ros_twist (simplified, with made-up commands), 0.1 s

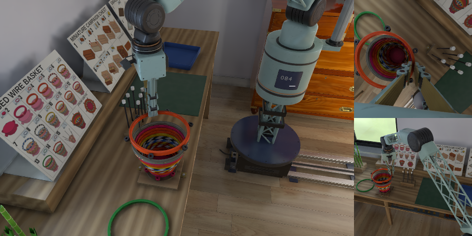R 786 -582 238, 0 0 -100, -86 -51 1, 9. Base. Camera 1506 -341 859, -74 -15 -66, -20 98 0

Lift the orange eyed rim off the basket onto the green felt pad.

twist: {linear: {x: -0.058, y: -0.017, z: 0.003}, angular: {x: 0.00, y: -0.03, z: 0.09}}
gripper: {position: 0.000}
cmd_vel: {linear: {x: 0.000, y: 0.000}, angular: {z: 0.00}}
